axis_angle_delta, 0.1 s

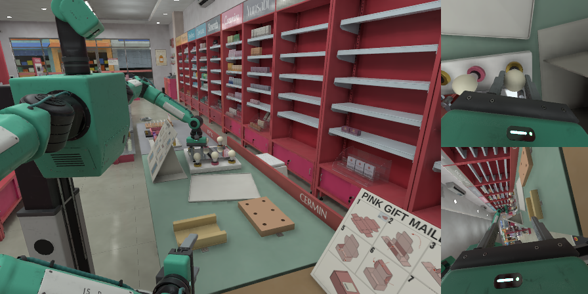R 412 -350 183, 22 96 -16, 0 -16 -99, 74. L 374 595 89, -1 0 -100, -99 11 0, 43. Base. Camera 465 -875 618, 3 95 -30, 100 -4 -2

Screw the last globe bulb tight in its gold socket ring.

right position: 0.0 0.0 0.0; rotation: 0.94 0.33 0.04 0.1
left position: 0.1 0.1 0.1; rotation: -0.02 0.00 -1.00 26.4; gripper: 3.8
base: 0.0 0.0 0.0
